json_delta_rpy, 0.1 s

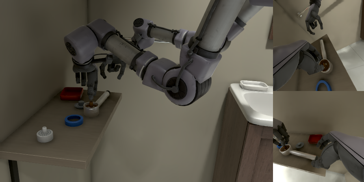R 594 -20 86, -27 56 -79, 90 43 0, 48, tips 15 15 124, 23 78 125, 5 78 125, -11 40 66, -27 38 60. L 517 163 77, 0 -1 -100, -64 76 0, 19, tips 15 -29 125, 22 -64 125, 5 -64 125, -11 -40 66, -27 -38 60. Base. Camera -114 748 415, 56 -75 -35, -79 -61 4

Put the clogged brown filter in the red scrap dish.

{"left": {"position": {"x": 0.5, "y": 0.9, "z": -8.9}}}
